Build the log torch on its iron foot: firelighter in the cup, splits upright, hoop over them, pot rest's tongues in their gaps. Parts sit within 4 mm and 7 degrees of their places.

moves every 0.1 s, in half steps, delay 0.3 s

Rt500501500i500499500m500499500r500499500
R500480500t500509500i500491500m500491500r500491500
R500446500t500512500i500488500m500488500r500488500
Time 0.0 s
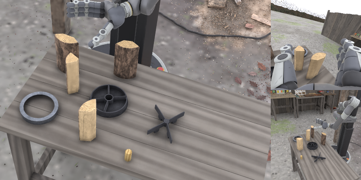C549 R470780570414507449449482584153t500408676i530590678m500590678r470590678e570686615

R499422497489504491500t500511499i500489499m500489499r500489499
R500412491474508481500t500508499i500490499m500490499r500490499
R503430483461514471500t500507500i500489500m500489500r500489500
R503462479452520464500t500506500i500488500m500488500r500488500
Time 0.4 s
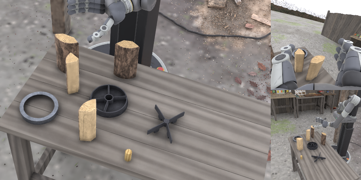C549 R470772570414507450449484585139t500417677i530580679m500580679r470580679e569680618

R506492473446522461500t500507500i500488500m500488500r500488500
R510510471445522460500t500507499i500488500m500488500r500488500
R511522472445524460500t500508499i500488500m500488500r500488500
R512530475444526461500t500509499i500488500m500488500r500488500
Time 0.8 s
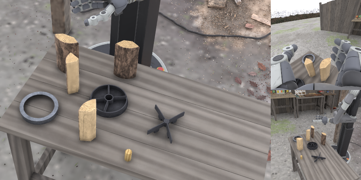C549 R471760566411514457461523589118t500425676i530566678m500566678r470566678e557660626

R513536473444526461500t500510500i500488500m500488500r500488500
R517540470445526462500t500510500i500488500m500488500r500488500
R517540470445528462500t500511500i500488500m500488500r500488500
R518540471445530462500t500511500i500488500m500488500r500488500
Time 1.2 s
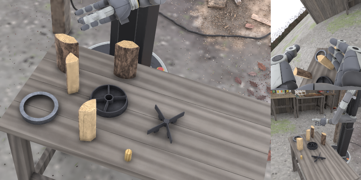C549 R473766560409525466491568573094t500434676i530552678m500552678r470552678e550658623

R521540471447532463500t500511500i500490500m500490500r500490500
R522540469447532463500t500512500i500495500m500495500r500495500
R523538467447534463500t500512500i500496500m500496500r500496500
R524536465447536463500t500512500i500498500m500498500r500498500
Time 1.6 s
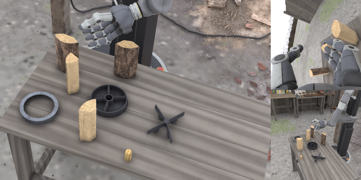C549 R477775554412538473527589536068t500446676i530538678m500538678r470538678e546660617

R527534465449538464500t500503500i500499500m500499500r500499500
R528534463450540463500t500507499i500495499m500495499r500495499
R529534461452540464500t500504500i500499500m500499500r500499500
R530530459451542465500t500505500i500501500m500501500r500501500
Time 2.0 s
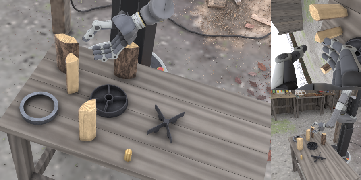C549 R483784546417552478555583488051t500459676i530533678m500533678r470533678e542663611

R531526458452542466500t500505499i500499500m500499500r500499500
R534526457455544465500t500513497i500494499m500494499r500494499
R532524456455546465500t500501500i500501500m500501500r500501500
R530520455455546465500t500498501
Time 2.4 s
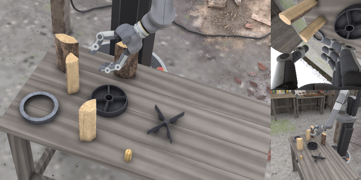C549 R489791538425563481562557447045t500463676i530531678m500531678r470531678e538665607

R533516454457546466500
R532514451458550465500
R531512449461550464500
R531506446461550464500
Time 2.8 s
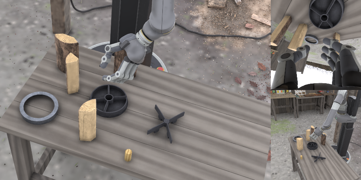C549 R498797527438576481543513410041t500467675i530531678m500531678r470531678e534668603

R531502446462552465500
R531500446465552464500
R528498442466552462500
R526494441466554462500
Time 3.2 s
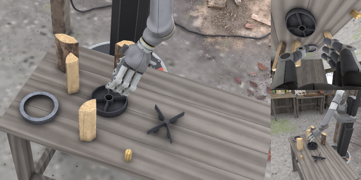C549 R505799515452585478503477403044t500466676i530532678m500532678r470532678e530670600

R524490442468554463500
R522488441469554462500
R521486438470554460500
R517486438472554461500
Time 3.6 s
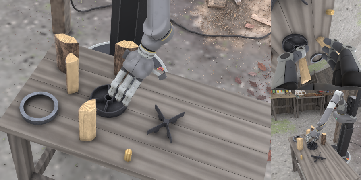C549 R512799502466590473455459421044t500466676i530532678m500532678r470532678e527673597

R514490439474554460500
R512496438475552458500
R508504440477550459500
R505516446479546463500
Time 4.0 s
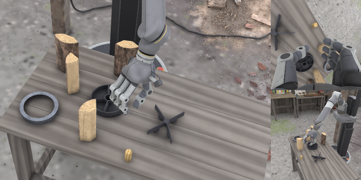C549 R517796488480591465416465458044t500465676i530532678m500532678r470532678e523676594

R502538455484538468500
R502564464487530474500
R499582477491520483500
R498588492495508493500
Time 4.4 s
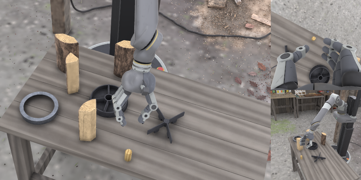C549 R519798475491589456401489497044t500465676i530532678m500532678r470532678e520682590

R500564500
R499528502
hold
hold
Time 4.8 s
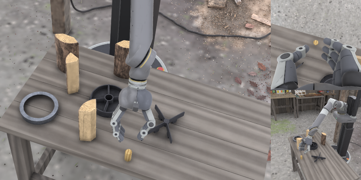C549 R519815471495588452401500510044t500465676i530532678m500532678r470532678e518695584

R500504500
R499518493
R499534486
R497544480
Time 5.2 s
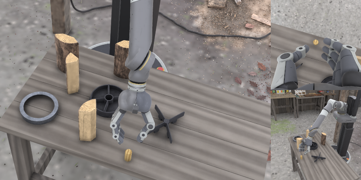C549 R519817471495588452400500510044t500465676i530532678m500532678r470532678e518697583

R498544476
R498540478
R498532483
R498518492
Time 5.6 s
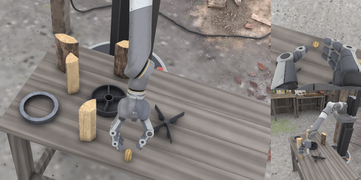C549 R519825467495588452400500510044t500465676i530532678m500532678r470532678e518705581

hold
hold
hold
hold
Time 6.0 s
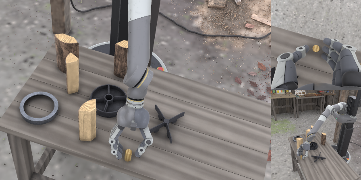C549 R519831464495588452400500510044t500465676i530532678m500532678r470532678e517715579

Rt500508500i500492500m500492500r500492500
Rt500512500i500489500m500489500r500489500
Rt500512500i500489500m500489500r500489500
Rt500501500i500499500m500499500r500499500
Rt500504499i500498500m500498500r500498500
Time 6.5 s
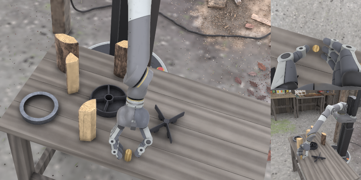C549 R519830464495588452400500510038t500468676i530529678m500529678r470529678e517715579

Rt500501500i500500501m500499500r500500501
Rt500504499i500497500m500497500r500497500
Rt500507498i500496499m500496499r500496499
Rt500508497i500496498r500496498
Rt500507498m500495499
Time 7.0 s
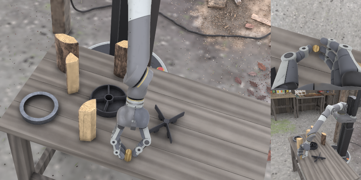C549 R519830464495588452400500510023t500476675i530522678m500523678r470522678e517714579

R499490506i500498499m500493498r500498499
R496474519
R491464541500496500500
R482464568500490500500i500499500r500499500
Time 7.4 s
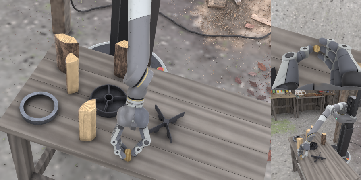C549 R518830464495588452400500510021t500480674i530519677m500523679r470519677e517714579

R479466587500484500500m500492497
R481470599500476500500
R481474607503472499500
R483476607503470499500
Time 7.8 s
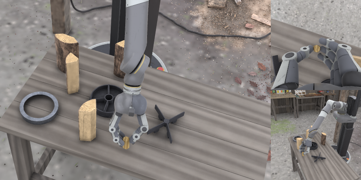C549 R516823475498587451400500504021t500480674i530518676m500523679r470518676e515699582

R481478607501470498500
R477480606501470498500
R467488603503472499500
R456502594503474499500
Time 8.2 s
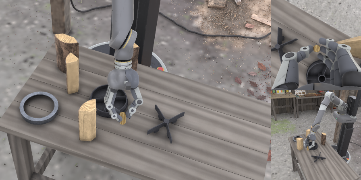C549 R512817499508587451401499484020t500480675i530517676m500523678r470517676e501679590

R454512582501478498500
R457518563501486498500
R469518542e458504513
R484512523e484504505
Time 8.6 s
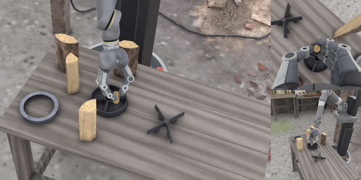C549 R505815519516587454406499466020t500480675i530517676m500523678r470517676e481670599

R494506510
hold
hold
hold
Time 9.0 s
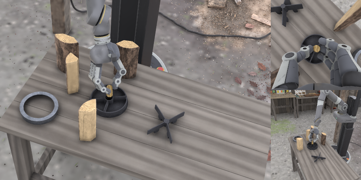C549 R498818529519587455408500460020t500480675i530517676m500523678r470517676e471670603

R502506501500498504500
R503512502497498510500
R503516502498500508500
R500522500500502504500
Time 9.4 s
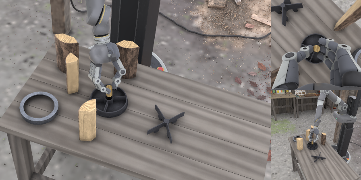C549 R498819529519587455408500460020t500480675i530517676m500523678r470517676e471670603

R497528501
R499530502499500502500
R503528499
R500526500
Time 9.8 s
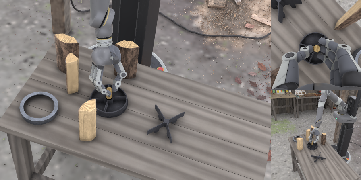C549 R498823529515588454408495460020t500480675i530517676m500523678r470517676e478671599

R497514501
R500504500
hold
hold
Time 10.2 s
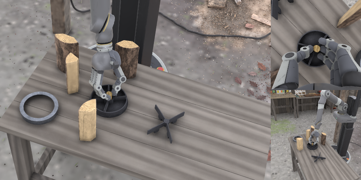C549 R498829529514588454408494460020t500480675i530517676m500523678r470517676e480676595

Rt500503499m500493498
Rt500501500m500498500
Rt500499500i500501500m500501500r500501500
Rt500498500i500502500m500502500r500502500
Rt500496500i500504500m500503500r500504500
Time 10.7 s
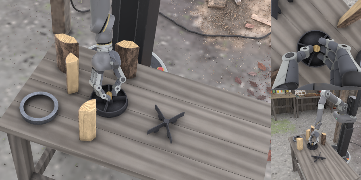C549 R498829529514588454408494460020t500480675i530517676m500523678r470517676e480676595

Rt500495500i500505500m500504500r500505500
Rt500492501i500509501m500506500r500509501
Rt500493501i500508501m500503500r500508501
Rt500494501i500506501r500506501
hold
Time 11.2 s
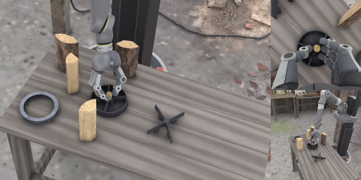C549 R499829529514588454408494460029t500475675i530521676m500527678r470521676e480676595

R499494502i500502501r500502501
R497468505
R495438509
R494410515500504500500
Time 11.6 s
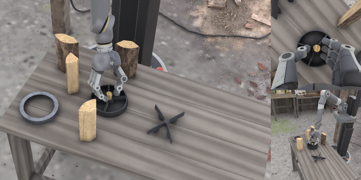C549 R499829529514588454408494460037t500470676i530528678m500530678r470528677e480676595

R493394517501512503500
R493386517503522506500
R492384518504530509500
R486386520506534510500
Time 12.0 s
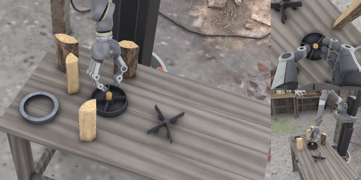C549 R497814532513587453407494463038t500469676i530529678m500530678r470529678e480666603

R481392521507534508500e590436581
R470408520507532508500e563454572
R458430522507528508500e542470556
R446468522506526506500
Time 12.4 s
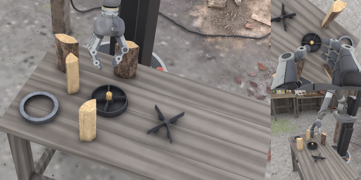C549 R495789536497589455402489483038t500469676i530529678m500530678r470529678e497646620

R435506521506524506500
R421532526508526507500
R411542532509528505500
R420538533505520503500
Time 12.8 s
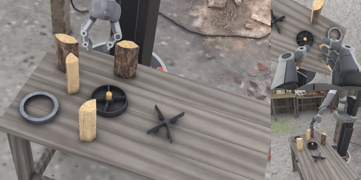C549 R484777542484591460401485504038t500469676i530529678m500530678r470529678e506639632

R439528527502510501500
R465516517
hold
hold
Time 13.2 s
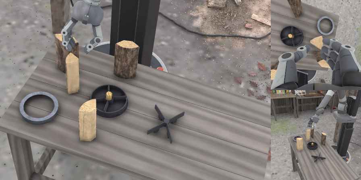C549 R466785548476592468404482519038t500469676i530529678m500530678r470529678e506642625

hold
Rt500497500i500503500m500503500r500503500
Rt500488500i500511500m500511500r500511500
Rt500486500i500514500m500514500r500514500
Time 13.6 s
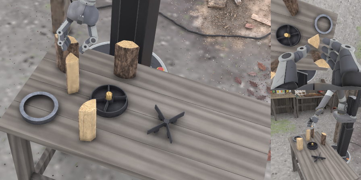C549 R464787549476592468404482520038t500469676i530529678m500530678r470529678e504643624

Rt500488500
hold
hold
R500502500
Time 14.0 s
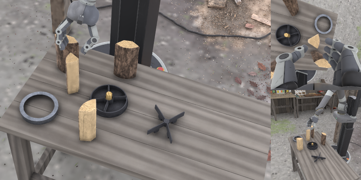C549 R464787549476592468404481520059t500459676i530540678m500540678r470540678e504643624

R498518495
R496536486
R495548481
R496552479
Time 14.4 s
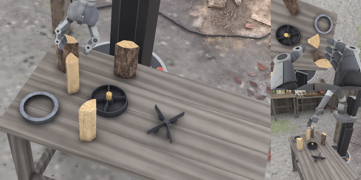C549 R464787549476592468404481520066t500454676i530543678m500544678r470543678e504643624

R495548484
R497538485
R498522492
hold
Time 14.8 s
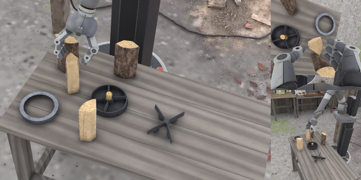C549 R463798545476592469404481520067t500454676i530543678m500544678r470543678e504650615

hold
hold
hold
Rt500505500i500495500m500495500r500495500
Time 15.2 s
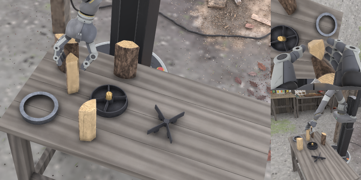C549 R462802544476592468404481520067t500454676i530543678m500544678r470543678e504654610

hold
Rt500505500i500495500m500495500r500495500
Rt500505500i500495500m500495500r500495500
Rt500505500i500495500m500495500r500495500
Rt500505500i500495500m500494500r500495500
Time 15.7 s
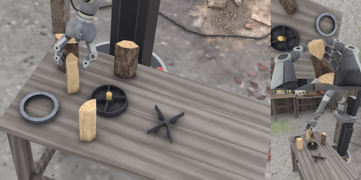C549 R462802544476592468404481520060t500457676i530540678m500540678r470540678e504654610

Rt500505500i500494500m500494500r500494500
Rt500505500i500494500m500494500r500494500
Rt500506500i500494500m500494500r500495500
Rt500501500i500494500m500500499r500494500
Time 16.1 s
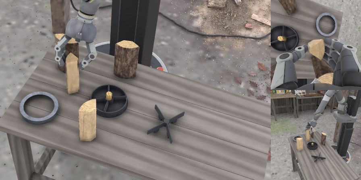C549 R462802544476592468404481520049t500462676i530534678m500534678r470534678e504654610

Ri500499500r500494500
Rt500500499m500500499r500494499
Rr500494500
Rt500506499i500496499m500498500r500498500
